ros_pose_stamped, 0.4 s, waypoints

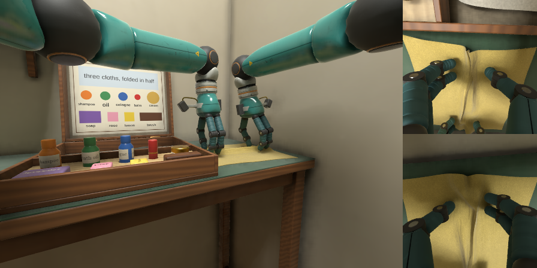R 699 -174 23, 4 -20 -98, -92 -40 5, 46, tips 0 -32 146, 12 30 147, -12 31 147. L 639 -22 23, -1 -5 -100, 91 40 -3, 44, tips 0 32 146, 12 -30 147, -12 -29 147. Base. Head 0 7. Camera 181 0 115, 99 0 -12, 0 -100 0
right_pose: {position: {x: 0.6988, y: -0.1736, z: 0.0229}, orientation: {x: 0.834, y: -0.542, z: 0.071, w: 0.074}}
right_gripper: {position: 0.0461}
right_thumb: {thumb_x: 0.0000, thumb_y: -0.0324, thumb_z: 0.1458}
right_index: {index_x: 0.0115, index_y: 0.0303, index_z: 0.1468}
right_middle: {middle_x: -0.0115, middle_y: 0.0313, middle_z: 0.1469}
left_pose: {position: {x: 0.6391, y: -0.0222, z: 0.0231}, orientation: {x: 0.546, y: 0.838, z: -0.023, w: 0.012}}
left_gripper: {position: 0.0444}
left_thumb: {thumb_x: 0.0000, thumb_y: 0.0323, thumb_z: 0.1457}
left_index: {index_x: 0.0115, index_y: -0.0295, index_z: 0.1469}
left_middle: {middle_x: -0.0115, middle_y: -0.0289, middle_z: 0.1471}
base: {forward: 0.0000, left: 0.0000, turn_left: 0.000}
head: {pan: -0.001, tilt: 0.119}

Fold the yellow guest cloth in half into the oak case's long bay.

right_pose: {position: {x: 0.6998, y: -0.1737, z: 0.0229}, orientation: {x: 0.834, y: -0.543, z: 0.071, w: 0.074}}
right_gripper: {position: 0.0521}
right_thumb: {thumb_x: 0.0000, thumb_y: -0.0348, thumb_z: 0.1457}
right_index: {index_x: 0.0115, index_y: 0.0334, index_z: 0.1466}
right_middle: {middle_x: -0.0115, middle_y: 0.0336, middle_z: 0.1468}
left_pose: {position: {x: 0.6415, y: -0.0210, z: 0.0230}, orientation: {x: 0.546, y: 0.838, z: -0.023, w: 0.012}}
left_gripper: {position: 0.0526}
left_thumb: {thumb_x: 0.0000, thumb_y: 0.0352, thumb_z: 0.1461}
left_index: {index_x: 0.0115, index_y: -0.0341, index_z: 0.1469}
left_middle: {middle_x: -0.0115, middle_y: -0.0345, middle_z: 0.1468}
base: {forward: -0.0002, left: 0.0000, turn_left: 0.000}
head: {pan: -0.002, tilt: 0.120}
